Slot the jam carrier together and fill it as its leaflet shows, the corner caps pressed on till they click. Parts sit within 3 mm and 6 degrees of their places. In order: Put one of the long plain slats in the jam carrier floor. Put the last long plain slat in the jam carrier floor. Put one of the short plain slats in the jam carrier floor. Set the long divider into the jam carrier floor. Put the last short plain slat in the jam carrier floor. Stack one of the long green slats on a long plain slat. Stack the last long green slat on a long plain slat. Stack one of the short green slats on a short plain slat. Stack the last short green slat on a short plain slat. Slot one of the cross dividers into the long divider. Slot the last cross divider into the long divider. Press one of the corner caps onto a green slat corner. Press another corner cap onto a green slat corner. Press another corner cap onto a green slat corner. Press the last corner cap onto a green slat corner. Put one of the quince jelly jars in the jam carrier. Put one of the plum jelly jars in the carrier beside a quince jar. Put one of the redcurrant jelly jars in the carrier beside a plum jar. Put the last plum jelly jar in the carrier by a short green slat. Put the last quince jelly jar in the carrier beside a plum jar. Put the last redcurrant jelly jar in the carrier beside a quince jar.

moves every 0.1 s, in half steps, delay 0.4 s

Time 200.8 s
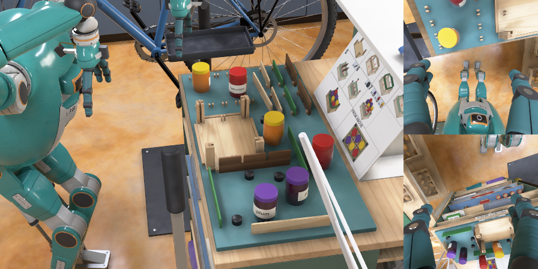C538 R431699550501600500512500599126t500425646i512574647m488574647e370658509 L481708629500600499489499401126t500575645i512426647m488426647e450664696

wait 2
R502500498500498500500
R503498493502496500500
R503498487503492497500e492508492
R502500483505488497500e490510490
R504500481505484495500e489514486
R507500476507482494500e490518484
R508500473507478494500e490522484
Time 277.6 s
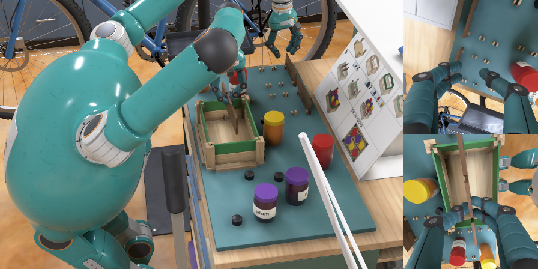C538 R513727579498600492400498495000t500491645i512506646m488508646e505651512 L562732648510600502406510468028t500523646i512478646m488478647e489684674

hold
hold
R500504500498500500500
R500510502
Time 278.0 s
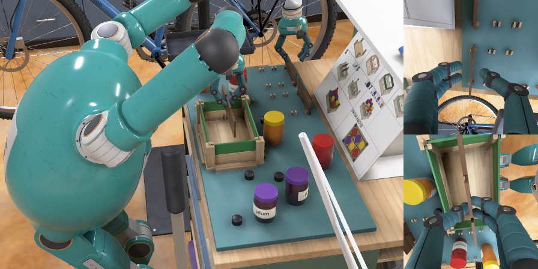C538 R513728580498600493400498495000t500491645i512506646m488508646e506652512 L568738653510599500401510486028t500523646i512478646m488478647e491687674

R499514504498500500500
R500514502498500500500
R500512502500500500500
R500510500502500500500
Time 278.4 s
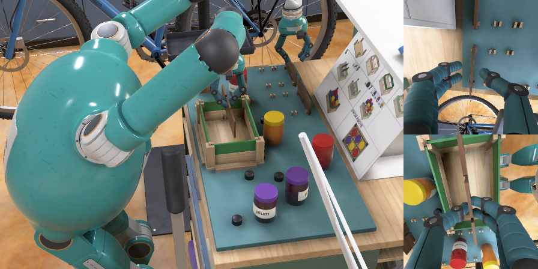C538 R513729579498600492400498495000t500491645i512506646m488508646e506652513 L568738653511599501402511486028t500523646i512478646m488478647e491687674

R500508500506500501500
R500508498508500501500
R501508496506500501500
R501506496506500501500
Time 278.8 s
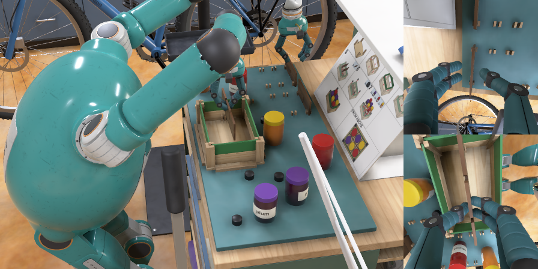C538 R512732580498600492400497495000t500491645i512506646m488508646e507653513 L568738653511599501402511486028t500523646i512478646m488478647e491687674

hold
hold
R500500500
hold
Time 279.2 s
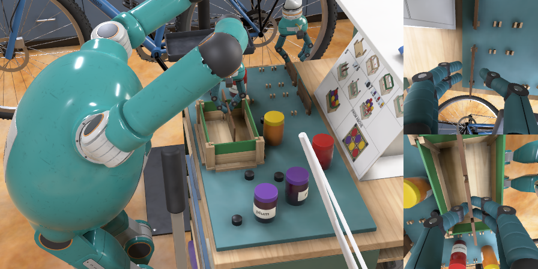C538 R513734580497600497400497495000t500491645i512506646m488508646e507654510 L568738653511599501402511486028t500523646i512478646m488478647e491687674

R502502500500500502500
R504516501499500510500
R508530501499500520500
R510532501499500524500
R510528501497500524500
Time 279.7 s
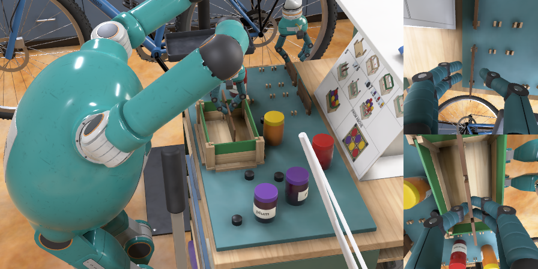C538 R513734579497600498400497495000t500491645i512506646m488508646e508654510 L568738653511599501402511486028t500523646i512478646m488478647e491687674

R510524501497500524500 L500500500
R508518501497500520500
R506514501498500512500
R502508500
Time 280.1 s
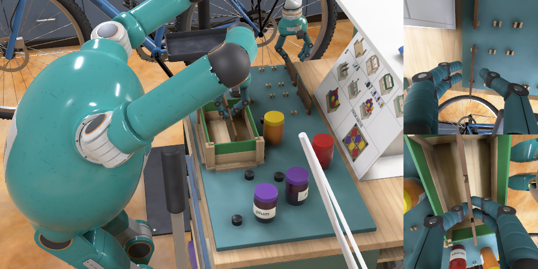C538 R514739580483598497402483495000t500491645i512506646m488508646e514662511 L568739653511599501402511486028t500523646i512478646m488478647e491687674

R504504501
R504502501500500498500
R500500500501500490500
R492498499503500480500
